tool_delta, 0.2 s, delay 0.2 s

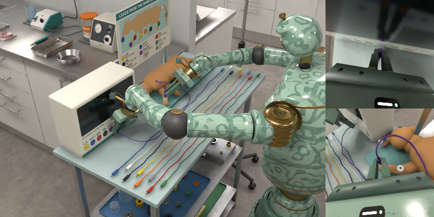R 4 922 1414, -77 56 -31, -38 0 93, 11. L -209 949 1182, -48 87 12, 60 23 77, 11. Base. Camera 1003, -1 58 81, 100 2 0

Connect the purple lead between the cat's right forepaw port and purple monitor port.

R494499505500499500489 L505500503500501500490 B500500500
